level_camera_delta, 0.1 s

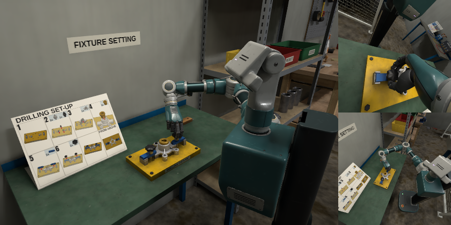R 38 578 1019, -1 100 0, 24 0 -97, 37, tips 15 21 124, 24 73 125, 6 74 125, -10 40 64, -21 39 58. Base. Camera 678, 0 42 91, 100 0 0

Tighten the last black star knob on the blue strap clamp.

R502500500500561500484t502515497i499492498m500490497r500500497l501500497 B500500500
